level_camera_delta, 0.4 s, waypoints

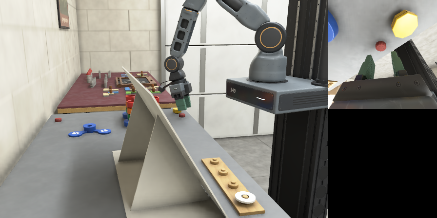R 86 312 1256, 23 97 -11, 44 0 90, 43. Base. Camera 360, 0 25 97, 100 1 0

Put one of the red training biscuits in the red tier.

R501523500500500500500 B500500500
